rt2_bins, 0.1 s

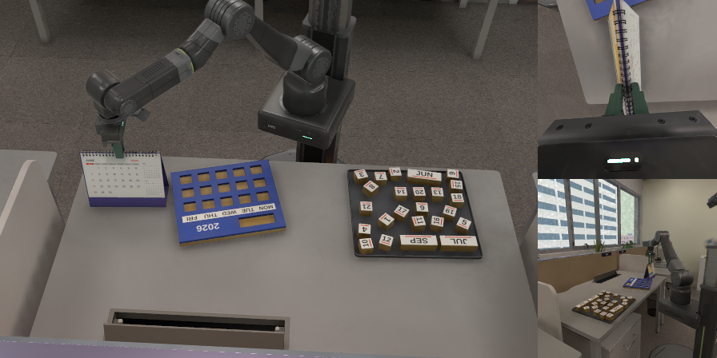R 646 -326 191, 0 -1 -100, 92 39 0, 14. Base. Camera 1607 509 1448, -61 -25 -75, -39 92 1

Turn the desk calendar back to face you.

0 128 128 129 128 128 132 236 128 128 128
